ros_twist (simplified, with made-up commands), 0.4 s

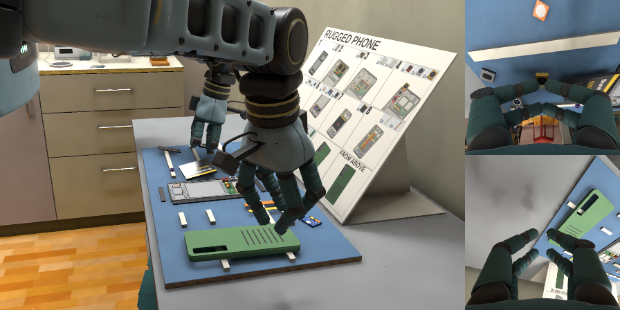R 448 -290 115, 17 10 -98, -50 87 0, 12, tips 18 -14 131, 19 14 131, -19 14 131, -19 -14 131. L 423 163 31, -25 3 -97, -13 -99 0, 6, tips 19 10 110, 19 -12 110, -19 -7 108, -19 7 108. Base. Camera 264 -749 384, 23 90 -36, 97 -24 2

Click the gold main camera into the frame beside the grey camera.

right_twist: {linear: {x: 0.000, y: 0.000, z: 0.000}, angular: {x: 0.00, y: 0.00, z: 0.00}}
right_gripper: {position: 0.011}
right_thumb: {thumb_x: 0.000, thumb_y: 0.000, thumb_z: 0.000}
right_index: {index_x: 0.000, index_y: 0.000, index_z: 0.000}
right_middle: {middle_x: 0.000, middle_y: 0.000, middle_z: 0.000}
right_ring: {ring_x: 0.000, ring_y: 0.000, ring_z: 0.000}
left_twist: {linear: {x: 0.043, y: -0.139, z: 0.008}, angular: {x: 0.00, y: 0.00, z: 0.14}}
left_gripper: {position: 0.000}
left_thumb: {thumb_x: 0.000, thumb_y: 0.000, thumb_z: 0.000}
left_index: {index_x: 0.000, index_y: 0.000, index_z: 0.000}
left_middle: {middle_x: 0.000, middle_y: 0.000, middle_z: 0.000}
left_ring: {ring_x: 0.000, ring_y: 0.000, ring_z: 0.000}
cmd_vel: {linear: {x: 0.000, y: 0.000}, angular: {z: 0.000}}
